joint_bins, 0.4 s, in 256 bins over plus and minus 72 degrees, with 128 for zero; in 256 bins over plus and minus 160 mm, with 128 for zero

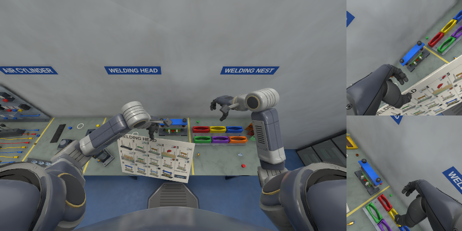R joints 59 37 -55 115 41 -93 0, 462 -229 342, -1 0 -100, 94 33 -1, 60, tips 15 10 124, 24 84 126, 6 84 126, -9 40 66, -21 39 59. L joints 42 47 -82 121 35 -104 52, 367 98 295, -27 4 -96, -95 14 28, 30, tips 15 -25 124, 24 -69 126, 6 -70 126, -10 -40 66, -21 -39 59. Torso joints 770. Base. Head 0 54. Camera 106 -1 821, 58 0 -81, 0 -100 0

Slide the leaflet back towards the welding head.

128 128 128 128 128 128 128 159 128 128 128 128 128 128 128 128 128 128 128 128 128 128 128 130 126 124 128 125 129 128 79 128 128 128 128 128 128 128 128 128 128 128 128 128 128 128 128 128 128 128 128 128
